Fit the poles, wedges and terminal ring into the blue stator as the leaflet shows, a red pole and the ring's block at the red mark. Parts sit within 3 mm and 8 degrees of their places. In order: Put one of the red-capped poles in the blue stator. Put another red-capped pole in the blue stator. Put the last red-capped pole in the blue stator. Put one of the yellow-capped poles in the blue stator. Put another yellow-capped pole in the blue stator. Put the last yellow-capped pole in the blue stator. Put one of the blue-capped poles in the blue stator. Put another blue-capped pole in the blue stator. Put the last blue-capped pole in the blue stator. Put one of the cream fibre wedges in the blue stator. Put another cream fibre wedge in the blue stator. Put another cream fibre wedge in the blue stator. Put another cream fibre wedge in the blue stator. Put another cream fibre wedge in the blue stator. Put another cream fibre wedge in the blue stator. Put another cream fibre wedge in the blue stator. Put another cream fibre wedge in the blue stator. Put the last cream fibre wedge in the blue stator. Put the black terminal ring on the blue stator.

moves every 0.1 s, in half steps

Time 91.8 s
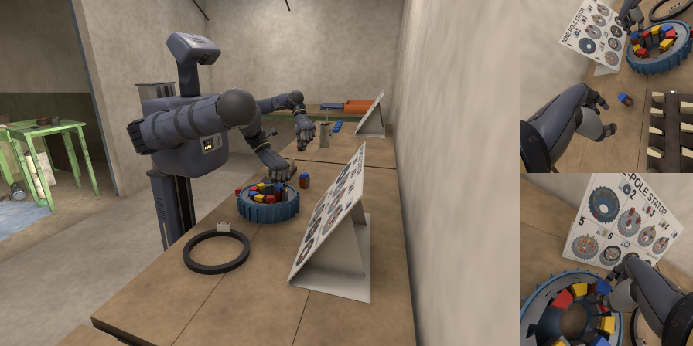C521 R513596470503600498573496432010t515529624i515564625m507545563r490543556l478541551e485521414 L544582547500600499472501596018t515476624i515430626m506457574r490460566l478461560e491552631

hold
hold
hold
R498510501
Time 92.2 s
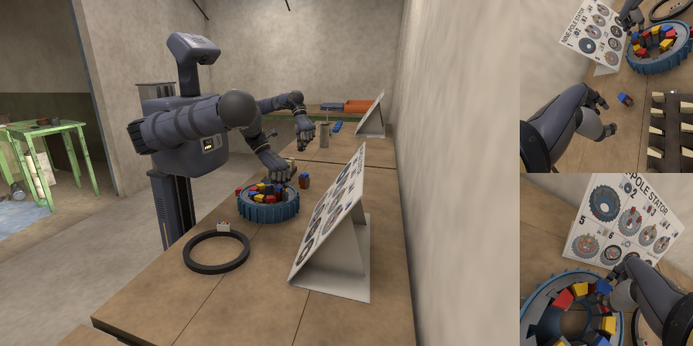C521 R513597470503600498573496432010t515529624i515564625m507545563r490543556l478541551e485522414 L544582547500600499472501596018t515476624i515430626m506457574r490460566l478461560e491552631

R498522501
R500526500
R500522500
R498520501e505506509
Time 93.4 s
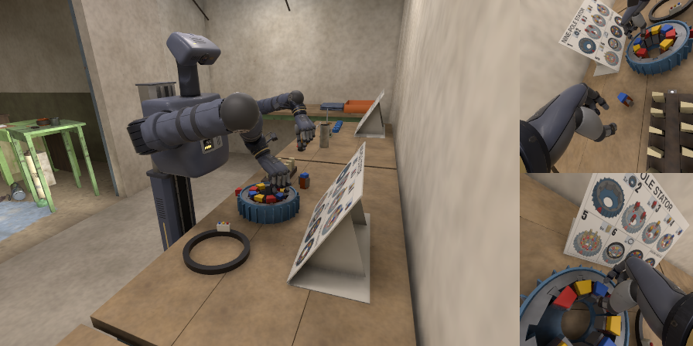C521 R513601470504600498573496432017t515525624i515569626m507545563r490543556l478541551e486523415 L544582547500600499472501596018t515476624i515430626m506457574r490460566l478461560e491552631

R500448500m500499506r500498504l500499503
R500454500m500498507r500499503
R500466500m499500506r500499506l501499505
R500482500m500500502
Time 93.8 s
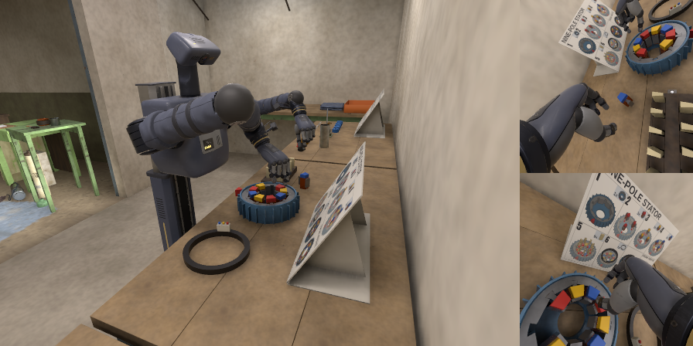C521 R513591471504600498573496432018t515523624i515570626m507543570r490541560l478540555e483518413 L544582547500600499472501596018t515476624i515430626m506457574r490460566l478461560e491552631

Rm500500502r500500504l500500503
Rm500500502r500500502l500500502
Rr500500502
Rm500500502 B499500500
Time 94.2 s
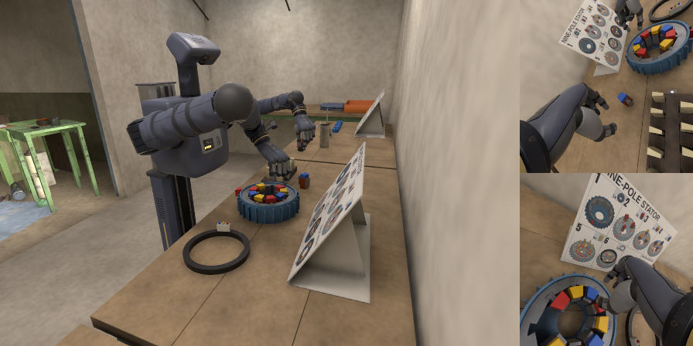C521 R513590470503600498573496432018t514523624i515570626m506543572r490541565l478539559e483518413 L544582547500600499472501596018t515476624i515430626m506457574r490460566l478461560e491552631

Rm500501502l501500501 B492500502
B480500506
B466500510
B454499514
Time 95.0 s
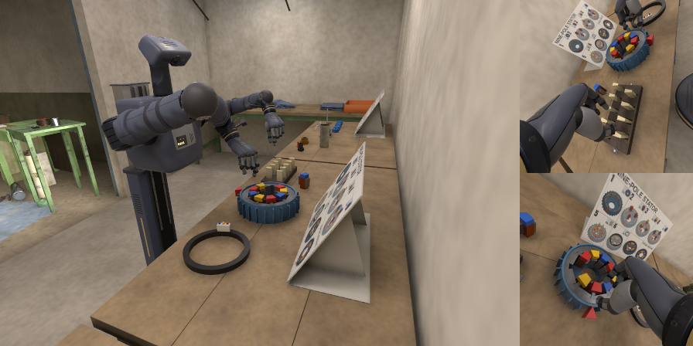C521 R484590492504600498578496437018t515523624i515570626m507544574r490541566l479539559e460518431 L509582570500600499465501594018t515476624i515430626m506457574r490460566l478461560e454552649

B452499513
B463500510
B476500506
B489500503
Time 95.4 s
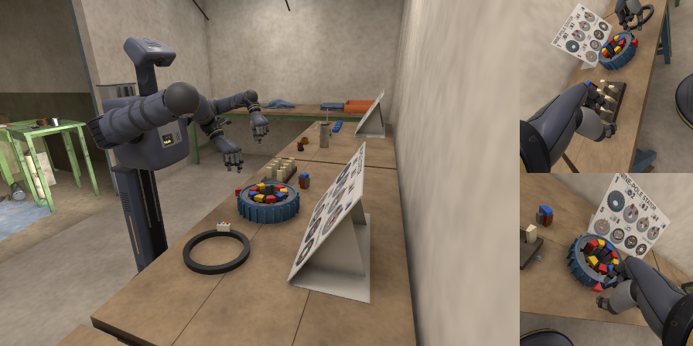C521 R471590500504600498580495440019t515523624i515570626m507544574r490541566l479539559e447518440 L494582579501600499463501593018t515477624i515430626m506457574r490460566l478461560e435552657

hold
hold
hold
hold
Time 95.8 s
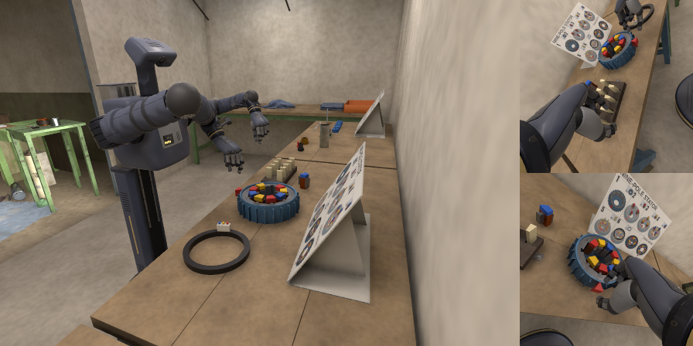C521 R472590500504600498580496440019t515523624i515570626m507544574r490541566l479539559e447518440 L495583579500600500463501593018t515476624i515430626m506457574r490460566l478461560e434552658

hold
hold
hold
R500492481500498500500 L519502487500498500500t500501500i500499500
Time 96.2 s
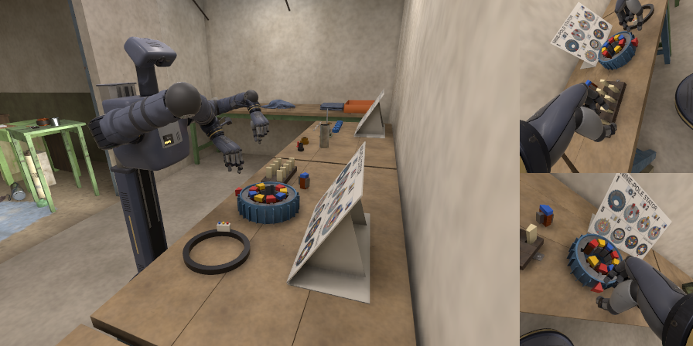C521 R471590500504600498580496440019t515523624i515570626m507544574r490541566l479539559e447518440 L495582579501600499463501593018t515477624i515430626m506457574r490460566l478461560e434552658

R498486456500496500500 L540502474500494500500
R500484426501494502500 L564502457500492500500
R502486402501494502500 L581502447497490499500
R501486390501492502500e411494393 L591506439497488499500
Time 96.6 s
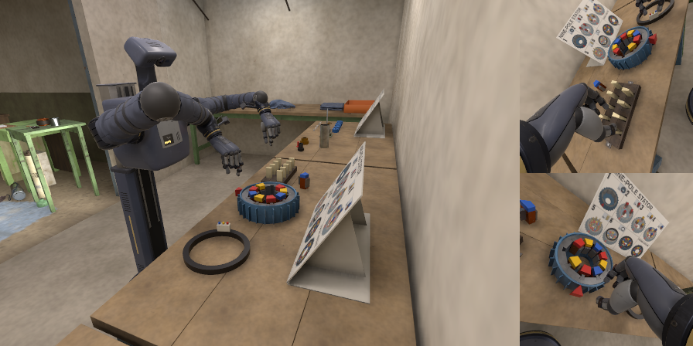C521 R472587483503600498582497443019t515523624i515570626m507544574r490541566l479539559e437517425 L510583569500600498457501590020t515477624i515429626m506457574r490460566l478461560e448545654

R497486387501490502500e396500394 L591508433499488498500
R493486386500490500500e387512403 L585508427499488498500
R488488386500492500500e377518413 L579510420497486499500
R482490386501492502500e369524424 L572516414497486499500e582468432
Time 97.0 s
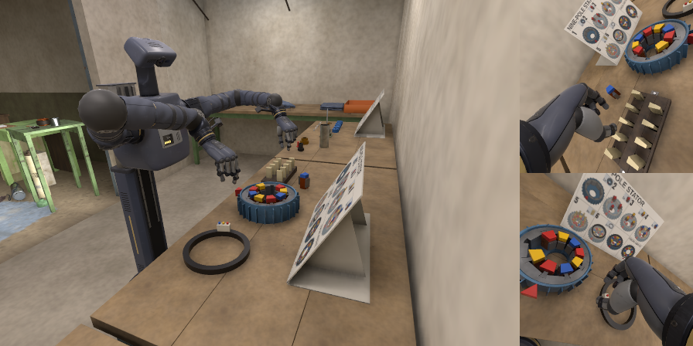C521 R470584458502600499586498449019t515523624i515570626m507544574r490541566l479539559e412518403 L528586553500600498448502586020t515477624i515429626m506457574r490460566l478461560e468537642

R476492388501490502500e365532438 L566518410499488496500
R471494390501490502500e363538452 L558518404499488496500
R464496390501492502500e364546466 L552522404497488499500
R461496391500492500500e364554479 L546536417497488499500
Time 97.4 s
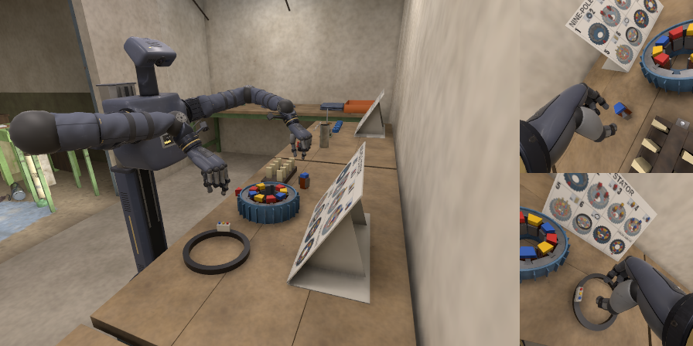C521 R463583433501600500589499455019t515523624i515570626m507544574r490541566l479539559e382527392 L540590532501600497441503581020t515477624i515429626m506457574r490460566l478461560e485532624

R456500395500492500500e371556493 L534548433499490496500
R456500401499492503500 L521550461
R459498410499492503500 L507544485
R468498431500492500500 L504526499
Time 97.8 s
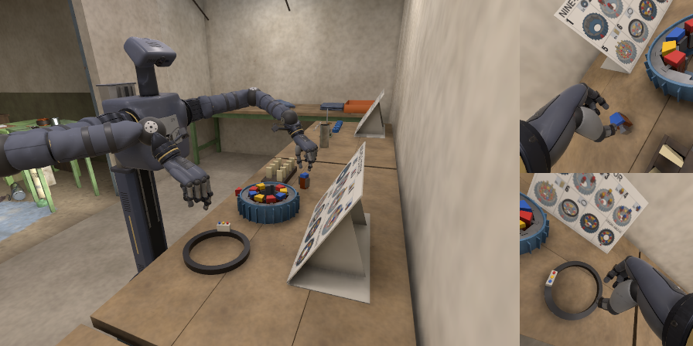C521 R454583415500600500592500460019t515523624i515570626m507544574r490541566l479539559e357538392 L544600525502600497439504579020t515477624i515429626m506457574r490460566l478461560e491534614

R479500452
R489500474498498501500
hold
hold
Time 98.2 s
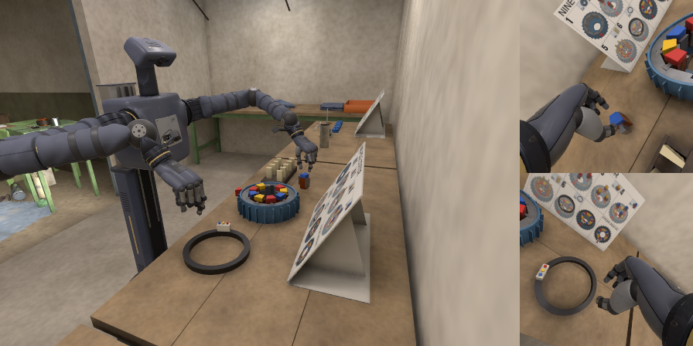C521 R451583408500600500593500463019t515523624i515570626m507544574r490541566l479539559e351542394 L544601525503600497439504579020t515477624i515429626m506457574r490460566l478461560e491535614

R501500502 L500500500
hold
hold
L498520501500496500500
L498538501501494502500t500496500i500506500
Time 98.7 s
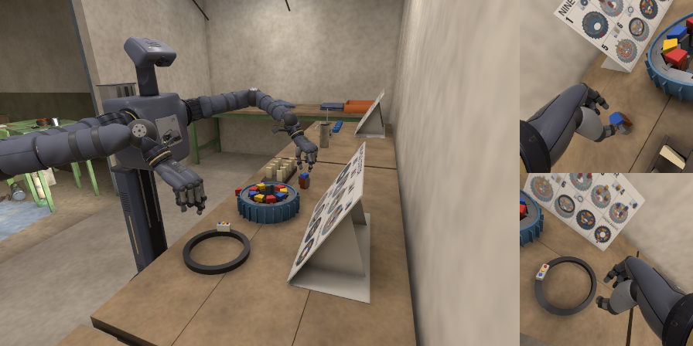C521 R451583408500600500593500462019t515523624i515570626m507544574r490541566l479539559e351541394 L544601525503600497438504579020t515477624i515429626m506457574r490460566l478461560e491535614

L498536501t500495500
L500524500t500495500i500507500
Lt500496500i500507500
Lt500496500i500502499
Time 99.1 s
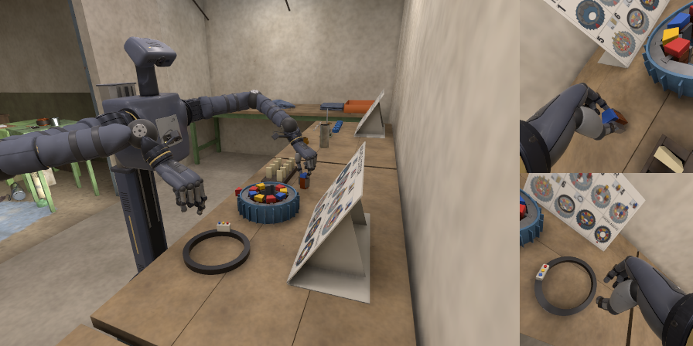C521 R452583408500600500593500462019t515523624i515570626m507544574r490541566l479539559e351541394 L544608525502600497437503577012t515473625i515434626m506457574r490460566l478461560e492538613

Lt500494498i501509497m500500499l501500499
Lt501486496i502516495m500500497r500500497l501500497
L500496500t502480493i504522492
L500476500i504520493m500500497r500500497l501500497
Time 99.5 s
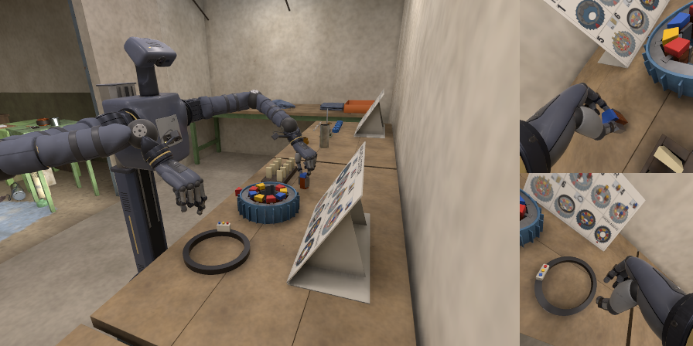C521 R452583408500600500593500462019t515523624i515570626m507544574r490541566l479539559e351541394 L544608525502600497437503577011t515472624i515436625m506457572r490460564l479461557e492537613

L500448500i504520493m500500497r500500497l500500498
L499416498497500499500m500500497r500500497l500500498e491464510
L494398496499502498500m500500497r500500497l500500498
L475398481500516500500
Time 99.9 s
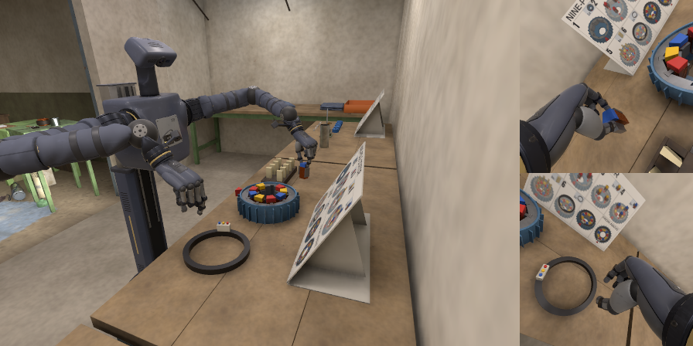C521 R452583408500600500593500462019t515523624i515570626m507544574r490541566l479539559e351542394 L544593525503600497437504577010t515471624i518436626m506456568r490460560l479461554e490531615

L453414461500534500500m500500497r500499497l500499498
L431446441500550500500
L416474427500560500500t503480494m500500497l500499498
L408492423501564502500r499499499e521506457
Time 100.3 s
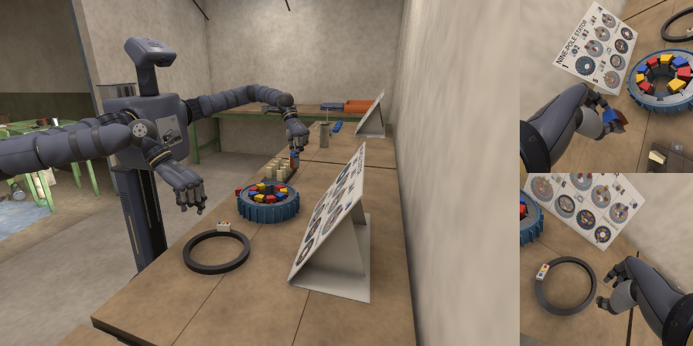C521 R452583408500600500593500462019t515523624i515570626m507544574r490541566l479539559e351542394 L530580513502600496467504594010t515471624i518436626m506456565r490459557l479459552e491529611

L408500423500564500500e522504448
L412510428500562500500t504480494m500499499r500499499l500499499
L422518438500554500500
L447532455499538503500
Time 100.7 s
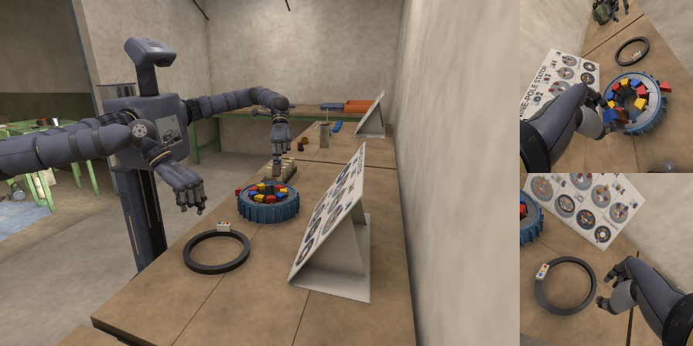C521 R452583408500600500593500462019t515523624i515570626m507544574r490541566l479539559e351542394 L513582499500600497507503600011t516471624i518436626m506456564r490459557l478459551e496532600

L468544473499524503500i501521493m500499499r499498499
L486548490
L495542498500504500500e502514495
L498524501
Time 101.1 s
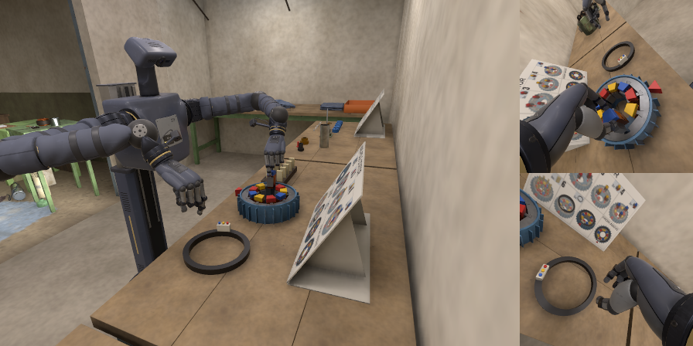C521 R452583408500600500593500462019t515523624i515570626m507544574r490541566l479539559e351542394 L507593494499600496523504597011t517472624i516437626m506455562r490457556l478458551e498538595

hold
hold
hold
hold
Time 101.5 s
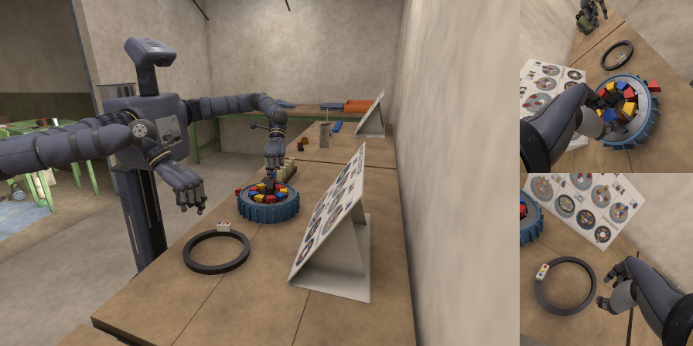C521 R452583408500600500593500462019t515523624i515570626m507544574r490541566l479539559e351541394 L506594494499600496523504597011t517472624i516437626m506455562r490457556l478458551e498538595

L500498500500502500500
L500500500500506500500
L500504500
L500506500
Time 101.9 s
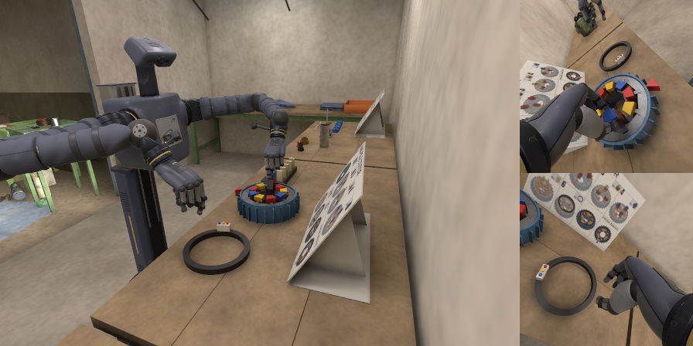C521 R452583408500600500593500462019t515523624i515570626m507544574r490541566l479539559e351542394 L507594494499600496526504597011t517472624i516437626m506455562r490457556l478458551e498539595

L500506500
L500508500
L500508500
L498506501t501480494
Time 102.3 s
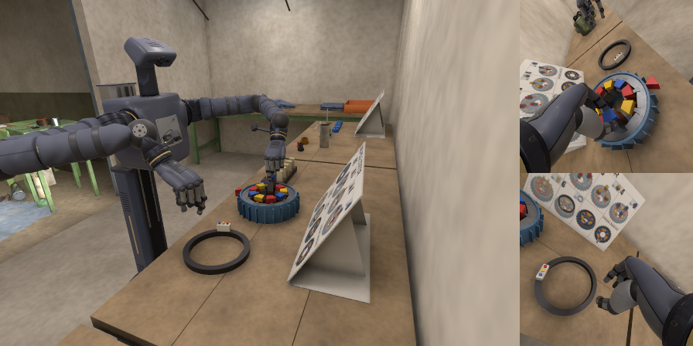C521 R452583408500600500593500462019t515523624i515570626m507544574r490541566l479539559e351542394 L507597494499600496526504597011t517472624i516437626m506455562r490457556l478458551e498540595

L498502501
hold
hold
L500510500
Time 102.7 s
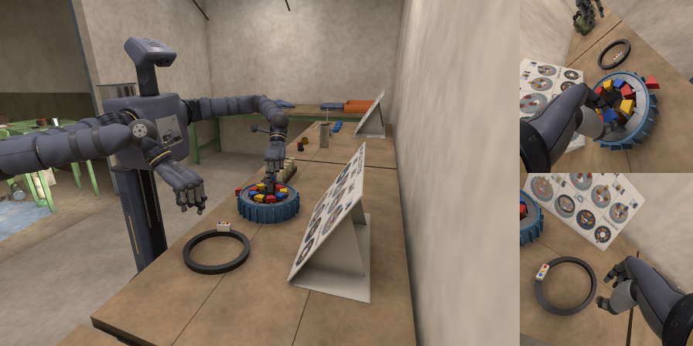C521 R452583408500600500593500462019t515523624i515570626m507544574r490541566l479539559e351541394 L507597494499600496526504597011t517472624i516437626m506455562r490457556l478458551e498540595

L498522501
L498526501
L498522501
L498518501
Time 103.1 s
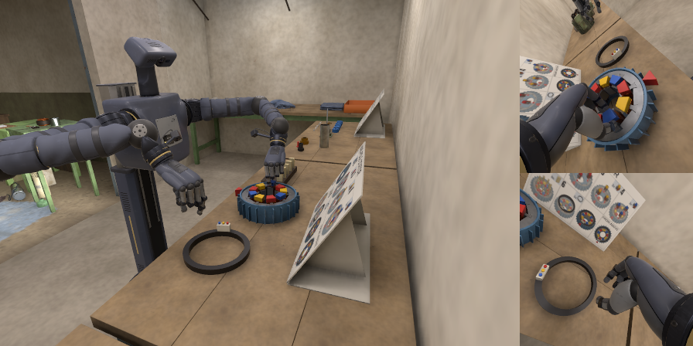C521 R452583408500600500593500462019t515523624i515570626m507544574r490541566l479539559e351542394 L506603494499600496526504597011t517472624i516437626m506455562r490457556l478458551e498543595

L500516500t500484496i502515495
Lt500495499i501505499
L500498500t500501500i500499500
L500496500t500502500i500498500
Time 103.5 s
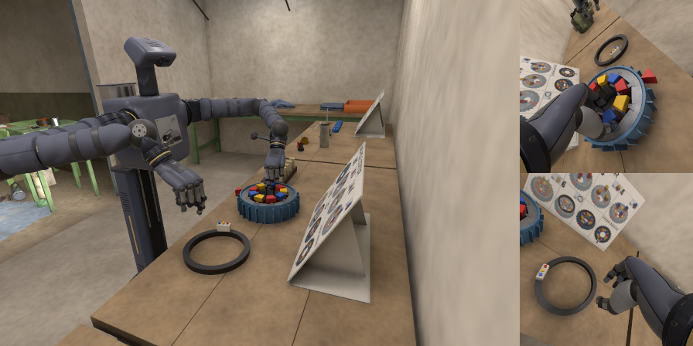C521 R451583408500600500593500462019t515523624i515570626m507544574r490541566l479539559e351541394 L506605494499600496526504597013t517473625i516435626m506455562r490457556l478458551e498544594

L500490500t500503500i500497500
L501470502t500504500i500497500e499480503
L503450508500498500500t499504500i499495500m500501505r500502504l500502504e497468510
L510440535500480500500t499501500i499497499m500502507r500501504l500501503
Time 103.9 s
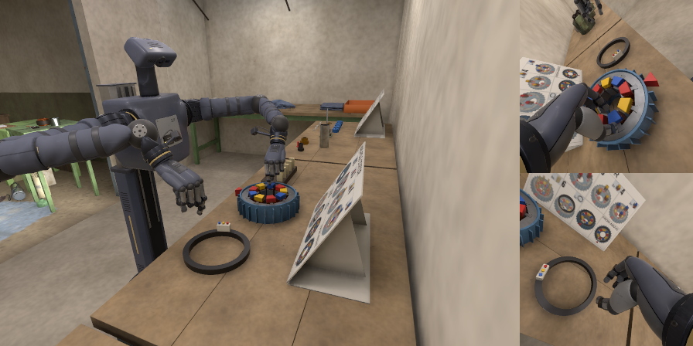C521 R452583408500600500593500462019t515523624i515570626m507544574r490541566l479539559e351542394 L507598495499600496525504597019t517477625i516431626m506455564r490458557l478459552e498541595

L521444569500460500500m500502507r500502507l501502506
L533462597500446500500t499499500m500500506r500500504l501500503
L538482612500438500500m500500505r500499503l500500503
L539492615500434500500i500501500m500500502r500500502l500500502e442480602
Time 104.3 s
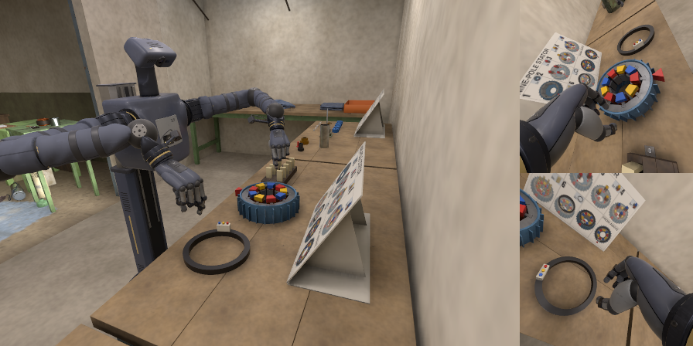C521 R451583408500600500593500463019t515523624i515570626m507544574r490541566l479539559e351542394 L512590510500600496494504600019t516477625i515429625m506457571r490459563l478460557e490534615

L539494615500432500500m500500502r500500502
L539498614501432502500
L539502615501434502500r500501501l501500501
L541506615502434499500
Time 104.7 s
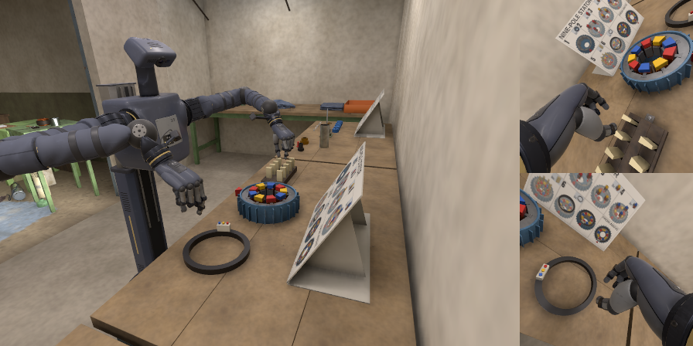C521 R451583408500600500593500462019t515523624i515570626m507544574r490541566l479539559e351542394 L522589539502600496441505581018t515477625i515430625m506457574r490459565l478460559e476535634

L541510613502434499500r500501501
L536520606503438501500
L532530593503446501500
L523540560502464499500
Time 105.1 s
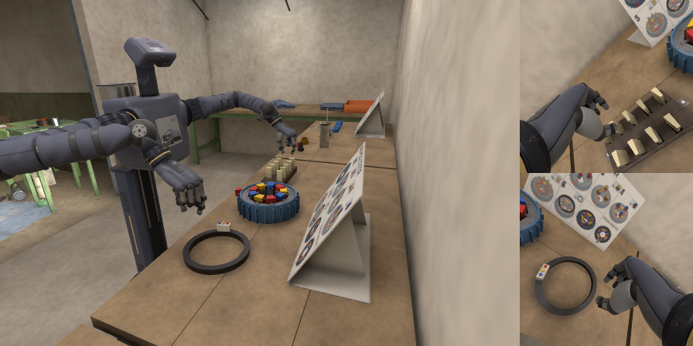C521 R451583408500600500593500462019t515523624i515570626m507544574r490541566l479539559e351542394 L530593562503600498411504546018t515477625i515430625m506457574r490460566l479460559e466540644

L512544528502484499500
L503530508500494500500
L500512500500498500500
hold
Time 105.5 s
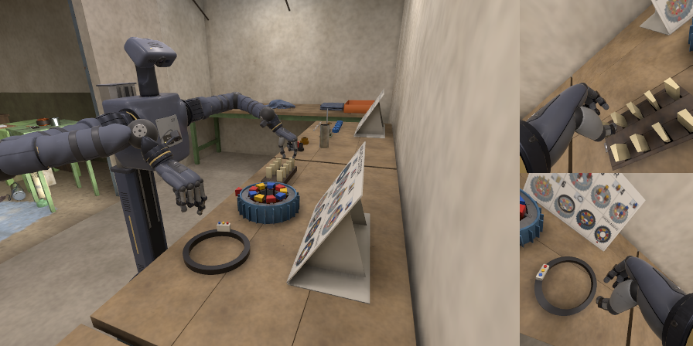C521 R452583408500600500593500462019t515523624i515570626m507544574r490541566l479539559e351542394 L531600565504600498408504539018t515477625i515430625m506457574r490460566l479460559e465541645

hold
L500516500e504496494
L499530498501502502500t500495500i500504500e507496496
L499530498t500494500i500505500
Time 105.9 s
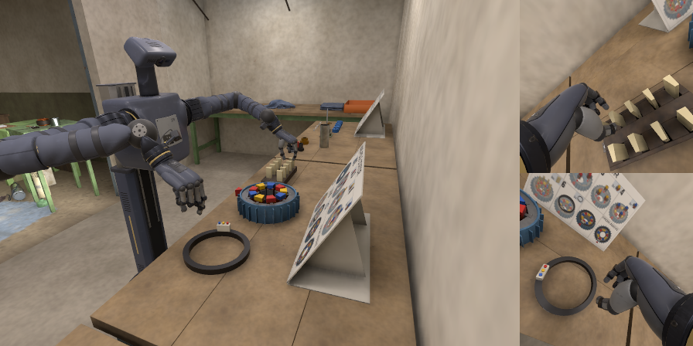C521 R451583408500600500593500462019t515523624i515570626m507544574r490541566l479539559e351541394 L531602565503600498408504539018t515476625i515430625m506457574r490460566l479460559e466541644

L497522499i500505500
L498512501t500495500i500505500
L500504500t500496499i500504499
Lt500491497i501509497m500500498r500500498l500500498
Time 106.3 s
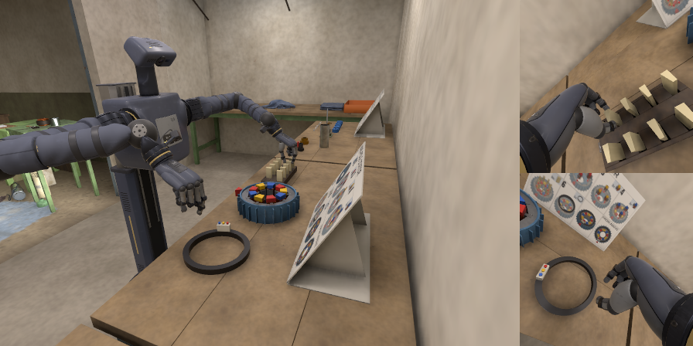C521 R451583408500600500593500462019t515523624i515570626m507544574r490541566l479539559e351541394 L531606565503600498408503540011t515472625i515434626m506457574r490460566l479460559e466541644

Lt501486495i502514495m500500497r500500497
L500496500t501485496m500500497l501500497
L500472500i502514496m500500497r500500497
L500444500m500500497r500500497l501499498
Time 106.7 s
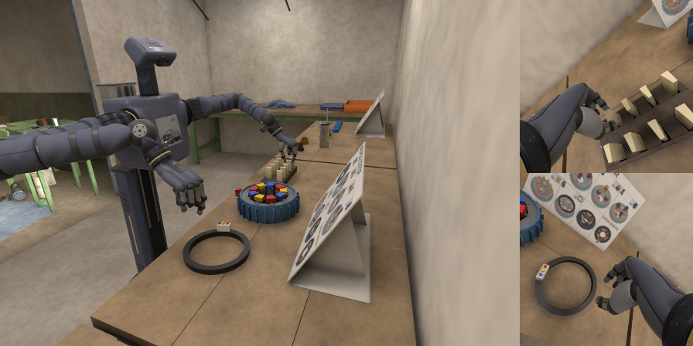C521 R452583408500600500593500462019t515523624i515570626m507544574r490541566l479539559e351541394 L531604565503600498408503540010t515471624i515436625m507457571r490460562l479460556e466541644

L498418494500498500500m500500497l500500498
L497404484500496500500m500500497r500500497l500500498
L491414450500488500500e534462469
L485436414502478499500m500500497r500499497l500499498e566452439
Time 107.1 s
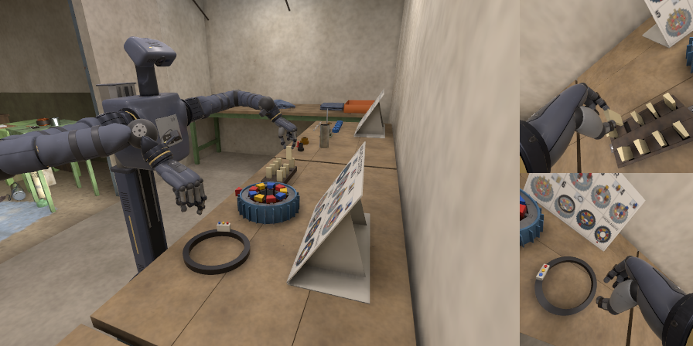C521 R451583408500600500593500462019t515523624i515570626m507544574r490541566l479539559e351542394 L530585560503600498407504535009t515470624i515436625m507456567r490460559l479460554e468536642

L483462389503472501500e584448412
L481484377501470502500m500500497l500499498e589450389
L481492376500470500500e583454372
L479496376499470498500m500499498r500499499l500499499e572462359
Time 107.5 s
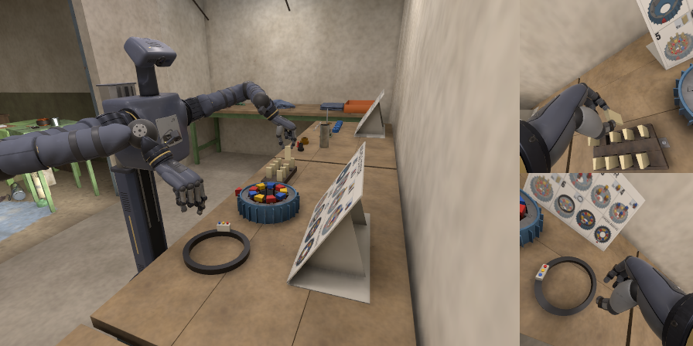C521 R452583408500600500593500462019t515523624i515570626m507544574r490541566l479539559e351541394 L527580538503600499402503517009t515470624i515436625m507456564r490459557l478459552e487526619

L479500376499468498500e559470351
L478502374500468500500e544478345
L478504374500470500500m500499500r500499499e529486342
L479508376500470500500e515498345
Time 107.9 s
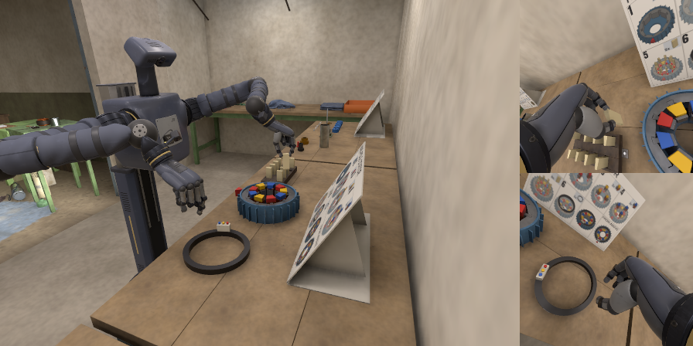C521 R452583408500600500593500462019t515523624i515570626m507544574r490541566l479539559e351541394 L522580508504600501401504491010t515470624i515436625m507455563r490458556l478458551e496521586

L479510383500472500500e501504354
L481514395499474498500e490510370
L486522429499482498500
L494532464
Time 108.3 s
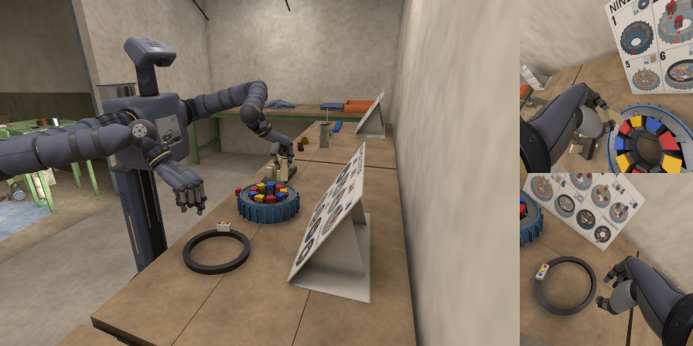C521 R451583408500600500593500462019t515523624i515570626m507544574r490541566l479539559e351542394 L517584486504600502404504472010t515470624i515436625m507455563r490458556l478458551e495523558

L501522489498498501500
L500508500
hold
hold
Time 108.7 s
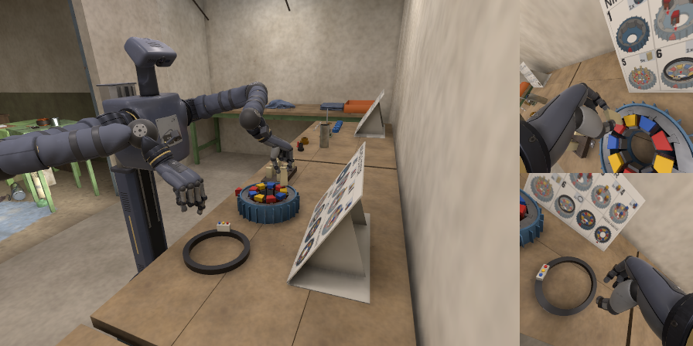C521 R452583408500600500593500463019t515523624i515570626m507544574r490541566l479539559e351541394 L517587485503600501404503471009t515470624i515436625m507455563r490458556l478458551e495525556

hold
L502500499499498503500
L501500497498498507500
L499504498
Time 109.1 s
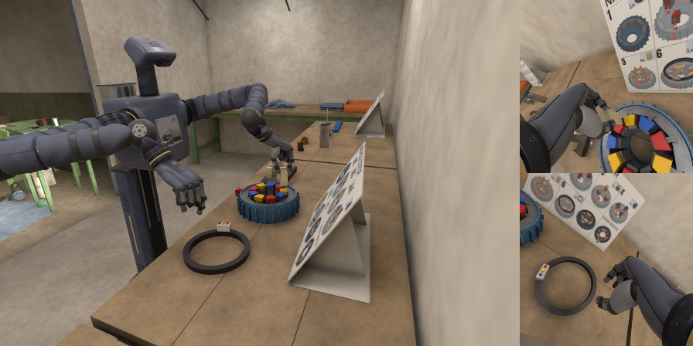C521 R452583408500600500593500462019t515523624i515570626m507544574r490541566l479539559e351542394 L517587484501600500405501470009t515469624i515436625m507455563r490458556l478458551e495525556

L497508499499500503500
L498510501
L500510500
L500510500
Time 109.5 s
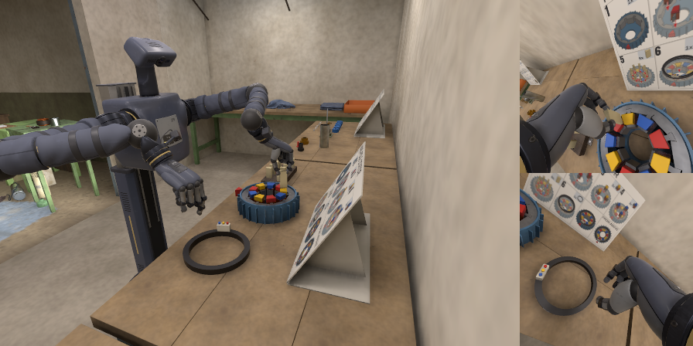C521 R451583408500600500593500462019t515523624i515570626m507544574r490541566l479539559e351542394 L517588484500600500405500470009t515469624i515436625m507455563r490458556l478458551e496526556

L500510500
L500510500
L500512500
L500510500
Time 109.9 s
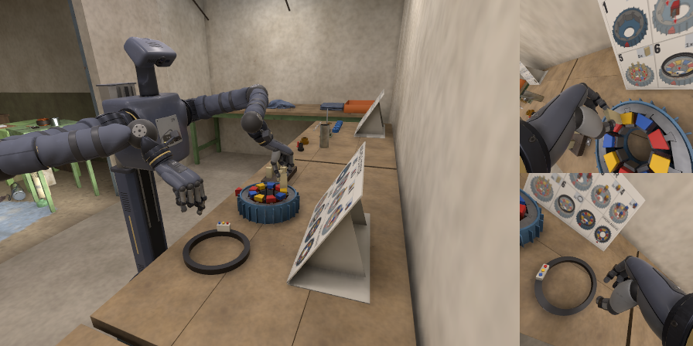C521 R451583408500600500593500462019t515523624i515570626m507544574r490541566l479539559e351542394 L517591484500600500405500470009t515470624i515436625m507455563r490458556l478458551e496528556

L500510500
L500510500
L500510500
L500510500
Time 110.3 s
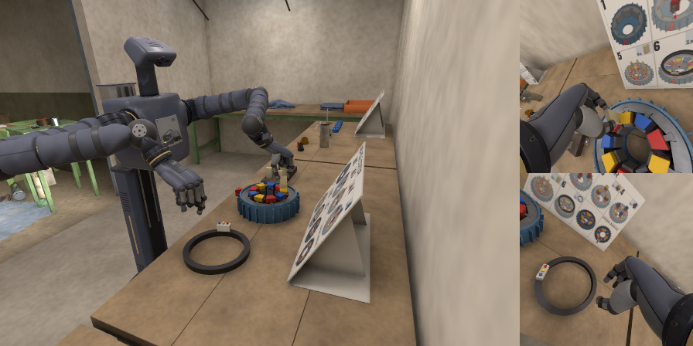C521 R451583408500600500593500462019t515523624i515570626m507544574r490541566l479539559e351542394 L517593484500600500405500470010t515470624i515435625m507455563r490458556l478458551e496529556

L500510500
hold
L500502500
hold
